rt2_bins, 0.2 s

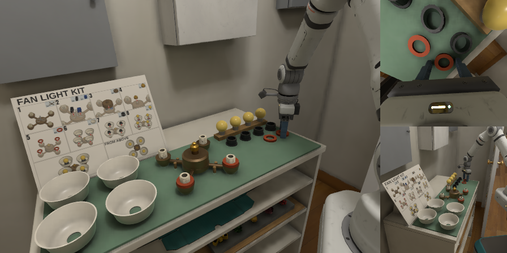R 322 -441 23, 1 0 -100, 21 -98 0, 60. Base. Camera 216 378 429, 49 -76 -43, -85 -52 -7

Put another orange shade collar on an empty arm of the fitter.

0 128 128 128 129 129 128 116 128 128 128
